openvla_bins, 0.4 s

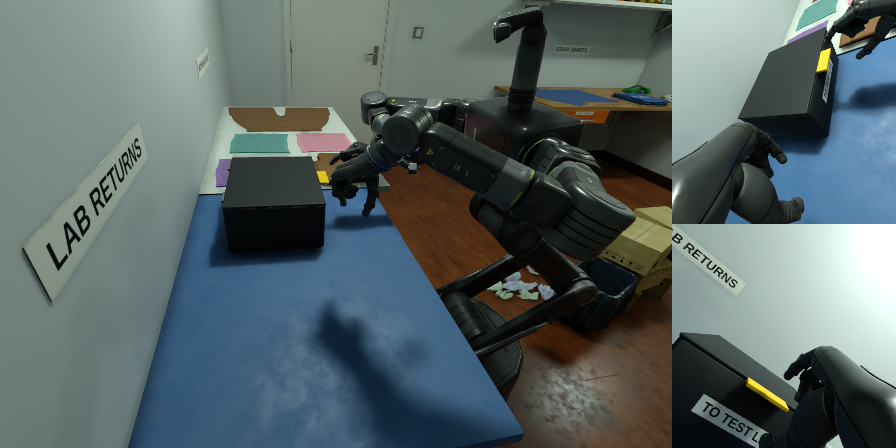R 18 -157 1036, -79 58 20, -59 -61 -53, 47, tips 15 4 125, 15 89 125, 6 43 74, -10 40 66, -21 39 60. L 40 -40 749, -5 84 54, 76 38 -53, 28, tips 15 -17 124, 15 -76 125, 6 -44 74, -10 -40 66, -21 -39 60. Base. Camera 577, 5 -84 -53

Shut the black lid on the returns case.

132 106 115 132 141 108 139 128 125 128 128 131 128 128 128 128 128 128 128 128 128 128 128 128 128 128 128 128 76 128 128 128 128 128 128 128 128 128 128 128 128 128 128 128 128 128 128
